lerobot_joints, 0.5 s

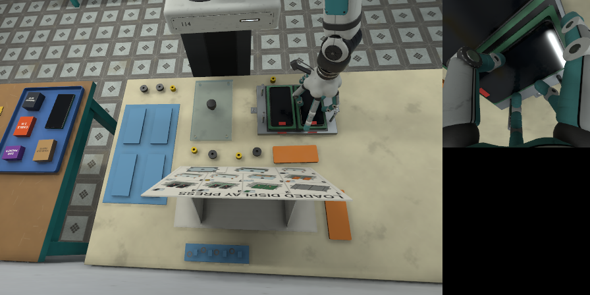R joints -55 37 123 1 20 -35, 303 347 45, 0 0 -100, 1 100 0, 62, tips 0 -39 146, 90 -29 145, 23 32 146, -23 32 146, -97 -32 142. Torso joints 780. Base. Camera 759 119 739, -39 -10 -92, -3 99 -10
{"j1.pos": -54.8, "j2.pos": 37.4, "j3.pos": 122.5, "j4.pos": 0.6, "j5.pos": 20.0, "j6.pos": -35.3, "grip.pos": 39, "thumb_x.pos": 0.0, "thumb_y.pos": -38.7, "thumb_z.pos": 146.3, "index_x.pos": 89.6, "index_y.pos": -28.7, "index_z.pos": 145.0, "middle_x.pos": 22.7, "middle_y.pos": 31.8, "middle_z.pos": 146.0, "ring_x.pos": -22.9, "ring_y.pos": 32.3, "ring_z.pos": 146.1, "little_x.pos": -96.6, "little_y.pos": -31.8, "little_z.pos": 142.1, "t1.pos": 780.0, "forward.pos": 0.0, "left.pos": 0.0, "turn_left.pos": 0.0}

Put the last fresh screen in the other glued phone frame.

{"j1.pos": -54.9, "j2.pos": 37.5, "j3.pos": 122.5, "j4.pos": 0.6, "j5.pos": 19.9, "j6.pos": -35.2, "grip.pos": 47, "thumb_x.pos": 0.0, "thumb_y.pos": -45.9, "thumb_z.pos": 146.6, "index_x.pos": 108.5, "index_y.pos": -35.2, "index_z.pos": 132.3, "middle_x.pos": 27.2, "middle_y.pos": 37.3, "middle_z.pos": 146.5, "ring_x.pos": -27.4, "ring_y.pos": 37.3, "ring_z.pos": 146.5, "little_x.pos": -110.4, "little_y.pos": -35.8, "little_z.pos": 131.4, "t1.pos": 780.0, "forward.pos": 0.0, "left.pos": 0.1, "turn_left.pos": 0.0}
